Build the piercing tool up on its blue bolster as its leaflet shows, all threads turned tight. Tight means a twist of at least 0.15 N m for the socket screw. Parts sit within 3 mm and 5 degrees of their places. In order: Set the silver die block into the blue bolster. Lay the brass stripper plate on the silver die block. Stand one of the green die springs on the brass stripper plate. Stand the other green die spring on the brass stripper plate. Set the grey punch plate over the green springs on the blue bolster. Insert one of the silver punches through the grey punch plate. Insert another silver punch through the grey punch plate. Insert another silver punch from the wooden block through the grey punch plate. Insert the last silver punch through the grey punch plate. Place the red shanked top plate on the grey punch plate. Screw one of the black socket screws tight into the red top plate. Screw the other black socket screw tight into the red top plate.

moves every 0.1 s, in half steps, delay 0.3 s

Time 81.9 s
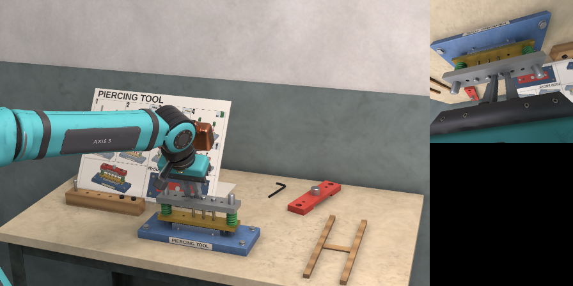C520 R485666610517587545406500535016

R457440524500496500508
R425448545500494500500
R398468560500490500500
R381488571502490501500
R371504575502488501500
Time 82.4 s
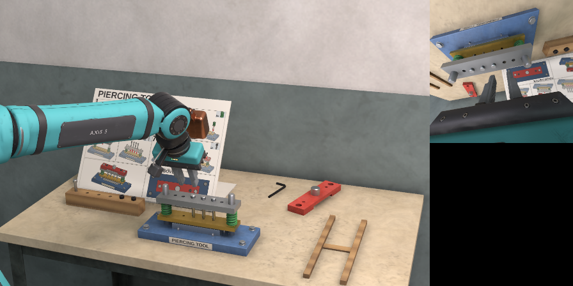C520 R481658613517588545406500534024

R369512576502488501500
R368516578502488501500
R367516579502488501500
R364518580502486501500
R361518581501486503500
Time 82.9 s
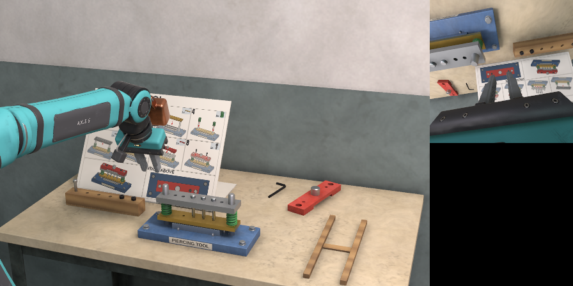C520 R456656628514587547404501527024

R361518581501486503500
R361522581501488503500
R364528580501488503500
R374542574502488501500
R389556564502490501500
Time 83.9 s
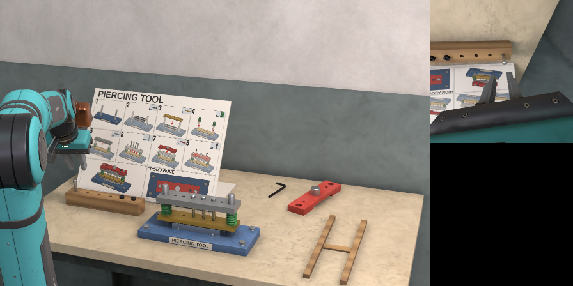C520 R405669658507587548401501512024

hold
hold
hold
hold
R498502499500500500476
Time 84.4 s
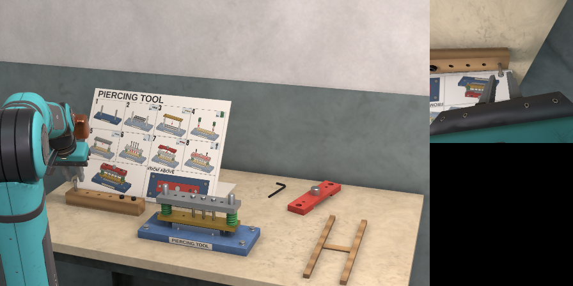C520 R403676660505587549401500511024

hold
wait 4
R501496498
R501482498
R501462498
R501436498
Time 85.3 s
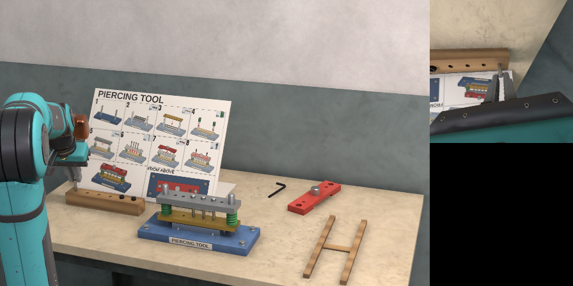C520 R403676660505587549401500511011

R509414496
R532406488500504500500
R563408478500506500500
R598422468500508500500
R624440459501510498500
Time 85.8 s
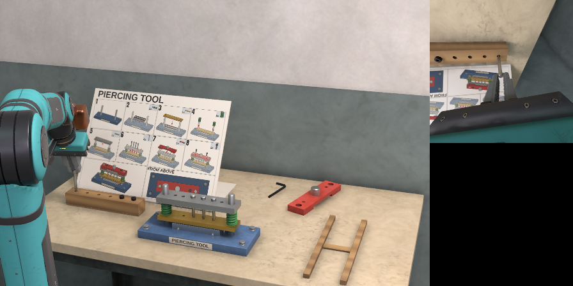C520 R404669660505587548401500511011

R639454451501512498500
R645466445501514498500
R645470436499514497500
R640472429499514497500
R636474420499514497500
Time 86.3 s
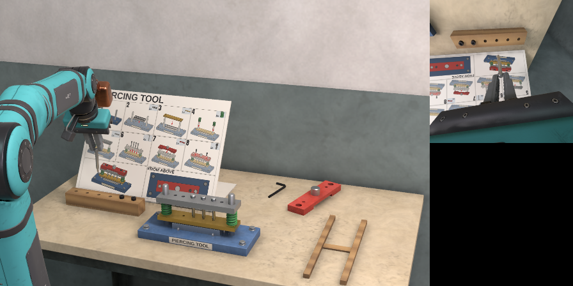C520 R424651653507587548401499516011

R630474410498514499500
R624474400498514499500
R616478393498512499500
R609488389499512497500
R600504398499512497500
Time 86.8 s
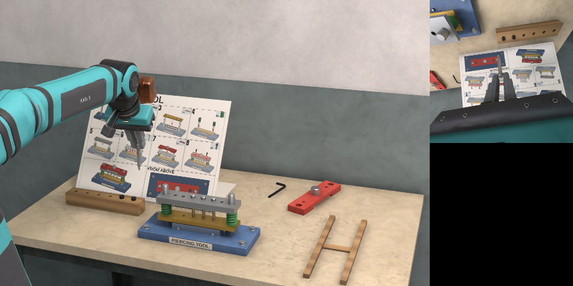C520 R453645638512587548403499525011

R582528415499510497500
R559544439498508499500
R534550464
R516542484
hold
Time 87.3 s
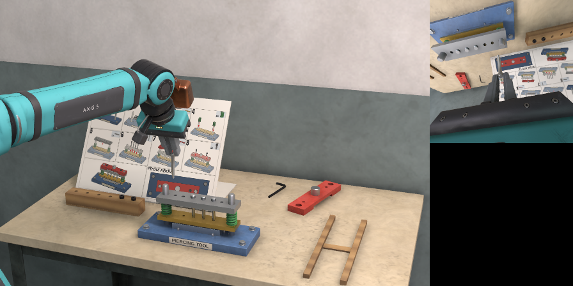C520 R475643617516587547406499533011

R501512498
hold
hold
R500510500
R500520500
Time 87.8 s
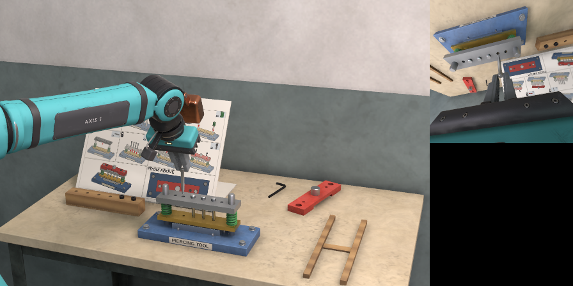C520 R479650612517587545406500535011

R500530500
R498540499
R500552500
R500560500
R498558499
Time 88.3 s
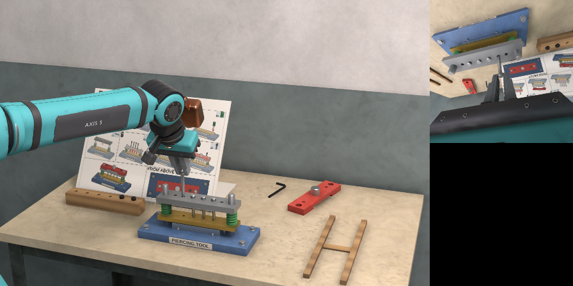C520 R479653613517587545406500535011

R498548499
R499536497
R501526498
hold
R500508500
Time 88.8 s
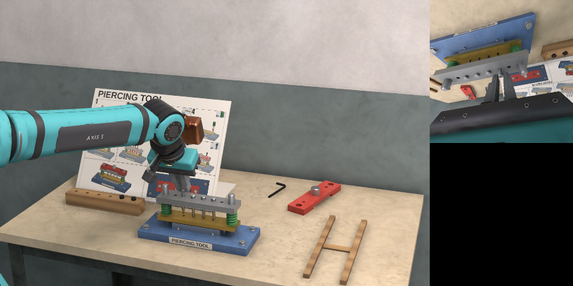C520 R479664613517587545406500535011

hold
hold
R500504500500500500510
R500504500500500500505
hold
hold
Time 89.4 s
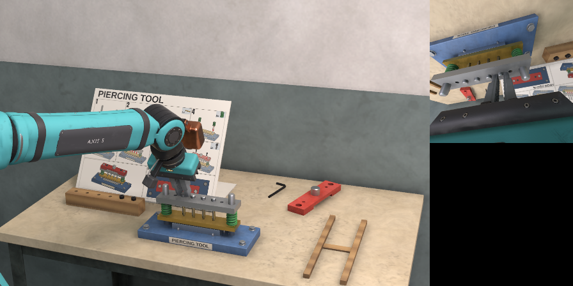C520 R479666612517587545406500535011

R500494500
R500478500
R510460503500502500500
R525446509500504500500
R555452521500508500540
R589470538500512500540
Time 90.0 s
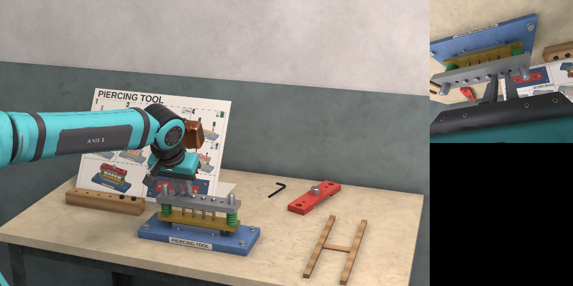C520 R479665613517587545406500535016

R619496550499514502540
R633516558497516501536
R638528561497516501500
R638532565498516499500
R637532567500516500500
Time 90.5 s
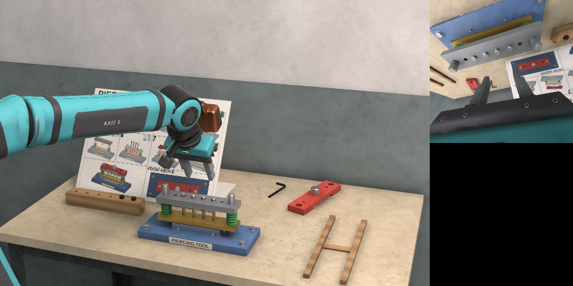C520 R492657618519588544409500541057

R637530571500514500500
R634528572498514499500
R633526574498514499500
R632526575498514499500
R632528575500512500500
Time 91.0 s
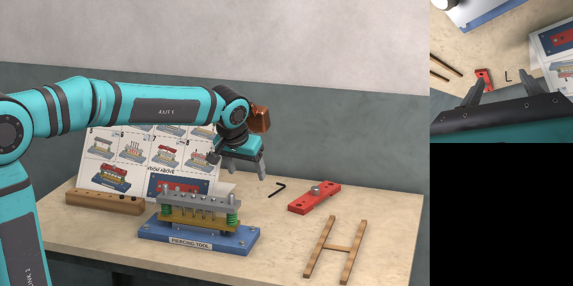C520 R521663632523589540414499551075

R628536574501510498500
R623544571501510498500
R605554563501510498500
R580564549500508500500
R551562531
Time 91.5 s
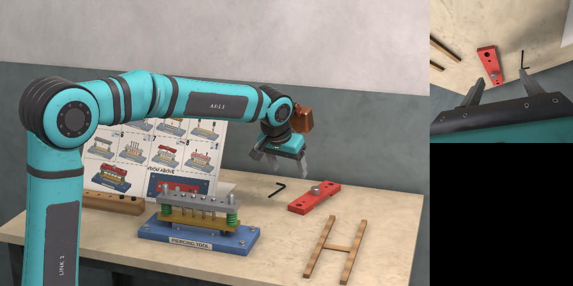C520 R550669648526589537419500559075

R525552516
R509534505
hold
hold
hold
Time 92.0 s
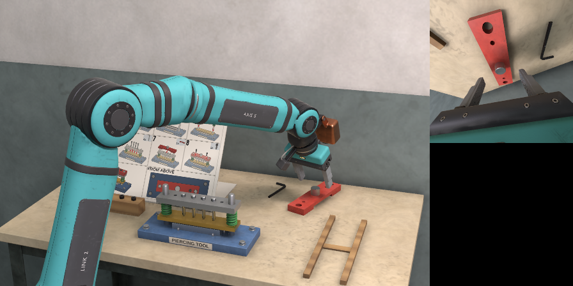C520 R566681657528589535422499562075

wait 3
R496498500
hold
hold
R497500498
hold
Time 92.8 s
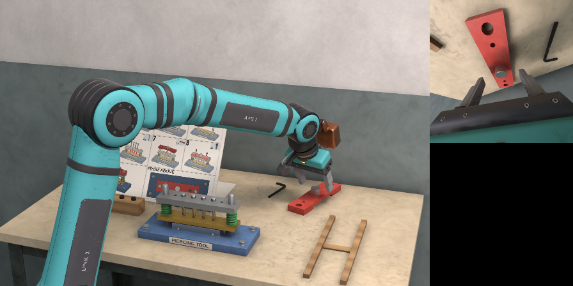C520 R566683658528589536422500562075

hold
R498510499
R498522499
R498536499
R497542498
R497538498
R498528499
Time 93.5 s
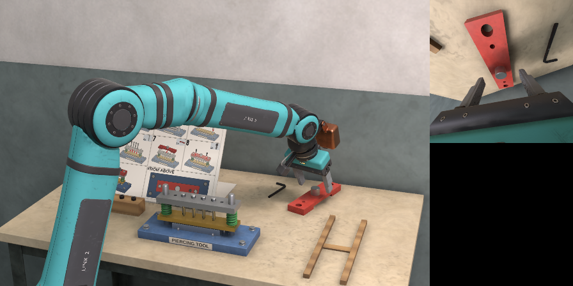C520 R566684658528589536422500562075

R498516499
R498508499500500500460
R498502499500500500460
R498500499500500500460
hold
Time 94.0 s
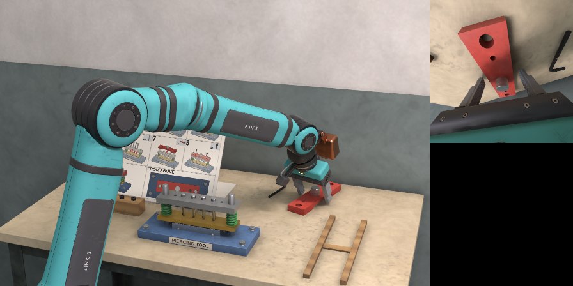C520 R566691658528589536422500562075

hold
hold
R498500499500500500460
R498500499500500500490
R498500499500500500490
R498500499500500500490
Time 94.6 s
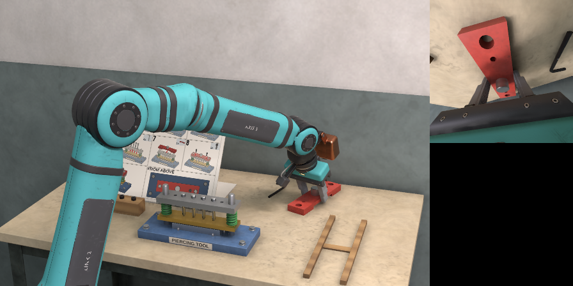C520 R566691657528589536422500562050

R498498499
R497482498
R493462496501504498500
R475428484501512498500
R449400467501524498500
R414388445501536498500
R390400430501548498500
R375416419501556498500
R368428416501560498500
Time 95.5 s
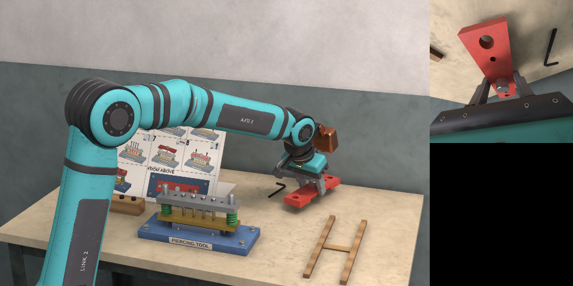C520 R563683655530589533426500567050

R366436412501560498500
R364438411501560498500
R362438410500560500500
R361438412500562500500
R361440412500562500500
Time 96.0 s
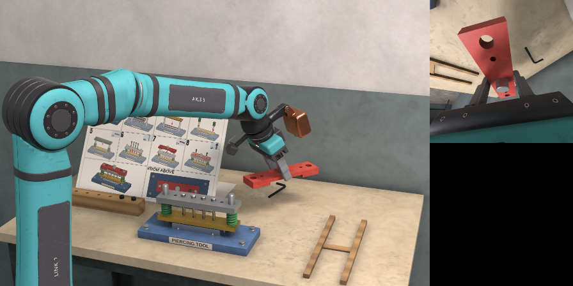C520 R538666640541589519458500591050

R363442413501562498500
R366452412500560500500
R372464418500556500500
R392492431498546499500
R415516446498536499500
